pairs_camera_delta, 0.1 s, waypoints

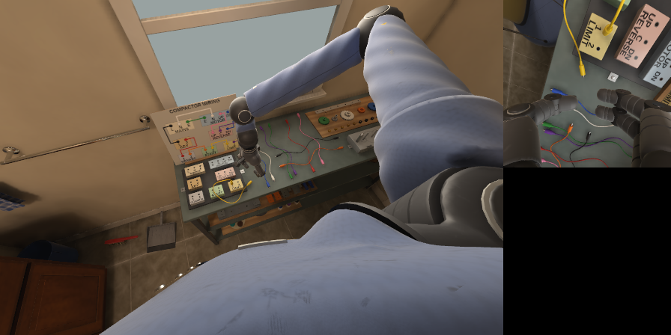R 5 6 899, 8 47 88, -64 -65 41, 28, tips 0 -26 159, 15 24 160, -15 24 160. Base. Head -19 58. Camera 1730, 0 -52 -85

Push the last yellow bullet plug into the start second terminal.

position x=-16 y=+38 z=-2 rotation rx=+0.1 ry=-0.3 rz=-0.5 grip=-1 thumb thumb_x=+0 thumb_y=+0 thumb_z=+0 index index_x=+0 index_y=+0 index_z=+0 middle middle_x=+0 middle_y=+0 middle_z=+0 | base forward=+0 left=+1 turn_left=+0.0 | head pan=+0.0 tilt=-0.3
